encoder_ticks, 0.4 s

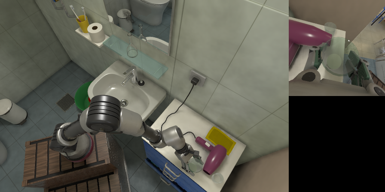R joints 106 36 118 -105 28 -39, -18 -695 80, -58 -35 -74, -52 86 0, 67. Camera -98 -454 1112, 48 -8 -87, -24 -97 -5
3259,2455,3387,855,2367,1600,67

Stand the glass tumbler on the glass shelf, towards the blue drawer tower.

3215,2331,3427,1000,2344,1418,48
